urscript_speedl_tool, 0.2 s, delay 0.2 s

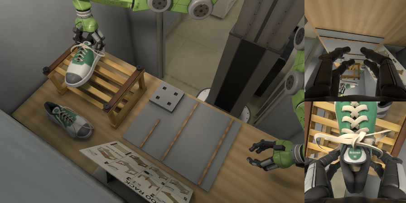R -317 743 714, -6 96 -26, -96 1 27, 69, tips 19 -40 146, 18 45 147, -18 43 147, -18 -42 146. L 361 848 236, -52 82 23, -41 0 -91, 23, tips 18 19 146, 18 -19 146, -18 -8 147, -18 31 147. Base. Camera 1024, -4 87 49, 100 4 0

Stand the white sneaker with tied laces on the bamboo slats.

speedl(in_tool([-0.071, 0.107, 0.001, -0.17, 0.00, 0.59]), a=5) # right
rq_move(147) # right
set_thumb([0.000, 0.000, 0.000]) # right
set_index([0.000, 0.000, 0.000]) # right
set_middle([0.000, 0.000, 0.000]) # right
set_ring([0.000, 0.000, 0.000]) # right
speedl(in_tool([0.000, 0.000, 0.000, 0.00, 0.00, 0.00]), a=5) # left
rq_move(209) # left
set_thumb([0.000, 0.000, 0.000]) # left
set_index([0.000, 0.000, 0.000]) # left
set_middle([0.000, 0.000, 0.000]) # left
set_ring([0.000, 0.000, 0.000]) # left
set_base([0.000, 0.000, 0.00])
